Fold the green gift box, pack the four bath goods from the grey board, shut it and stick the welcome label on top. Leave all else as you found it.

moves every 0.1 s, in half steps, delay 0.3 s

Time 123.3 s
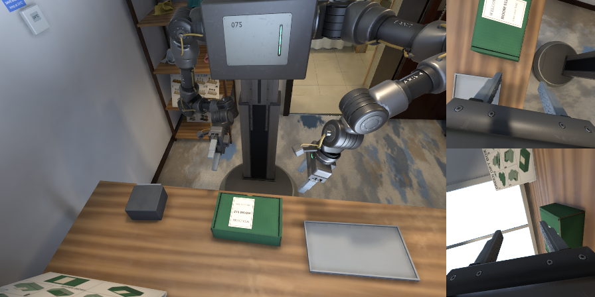C545 R477661389482514403503599513070e446669495 L548661367466594506517500598070e626569374

hold
hold
hold
hold
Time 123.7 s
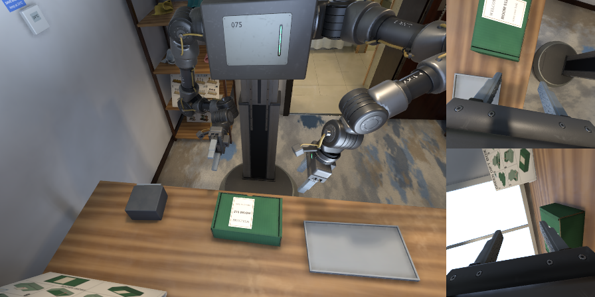C545 R477661389482514403503599514070e446669495 L548661366466594506517500598070e626569374

hold
hold
hold
hold
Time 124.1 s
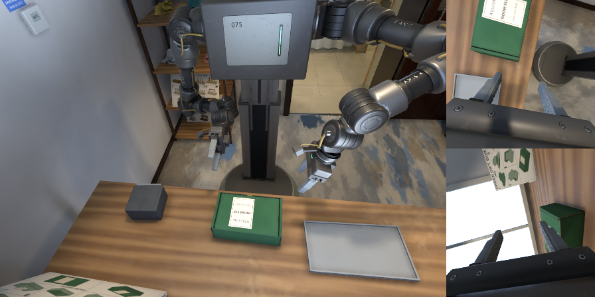C545 R477661389482514403503599514070e446669495 L548661366466594506517500598070e626569374

done
